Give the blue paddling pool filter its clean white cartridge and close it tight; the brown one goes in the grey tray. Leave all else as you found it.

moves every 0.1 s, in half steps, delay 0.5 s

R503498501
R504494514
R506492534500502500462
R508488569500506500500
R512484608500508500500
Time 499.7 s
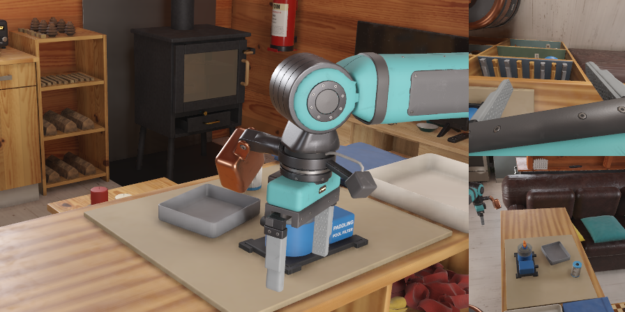C519 R524604444500600500444500417110

R513484636500510500500
R515482655500512500500
R514484662501512502500
R514484665501512502500
R514484665501512502500
R515482666503512500500
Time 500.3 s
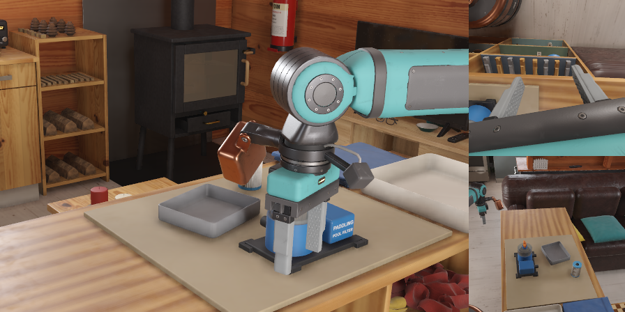C519 R525603451500600500443500418072

R516482667503512500500
R516482666503512500500
R515482667502512499500
R514482667500512500500
R514484666501512499500
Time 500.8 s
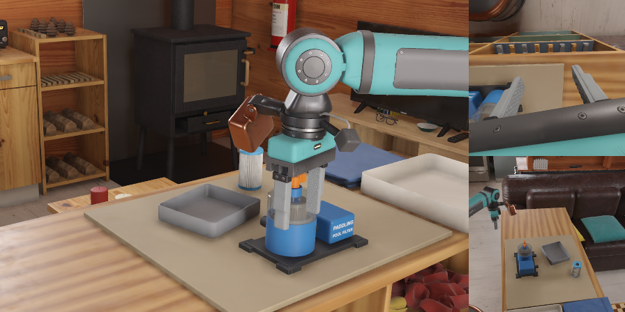C519 R527600480500600499437499422072

R515484665503512500500
R515486650503512500500
R513488626503510500500
R509490589
R506492552
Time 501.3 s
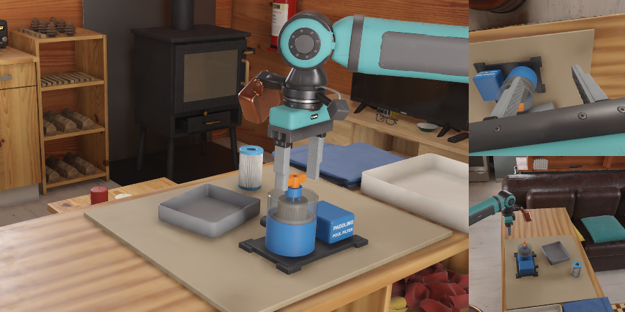C519 R529597511500600499431499428072

hold
hold
hold
hold
hold
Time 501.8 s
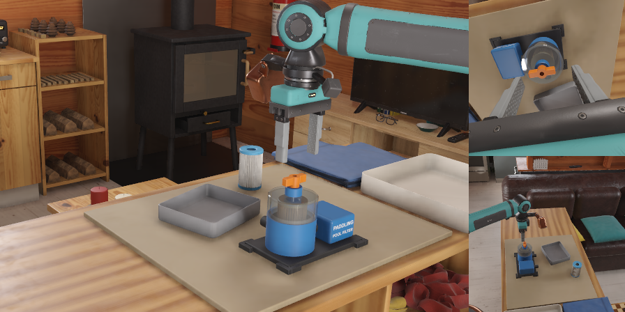C519 R531595537500600499426500433072

hold
hold
R504496498
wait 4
R500518500499504501500
R499538501499508501500
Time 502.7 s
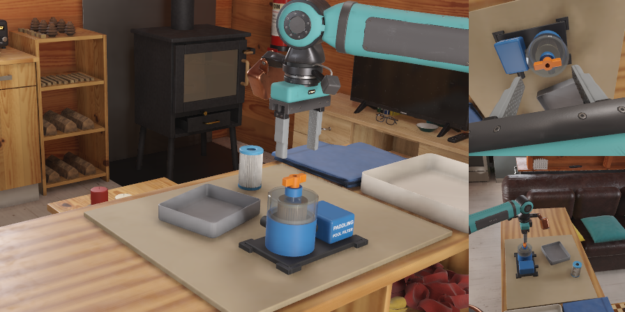C519 R531595540500600500426500433072

R497564500
R500576500
R501574498
R501562498
R501540498
hold
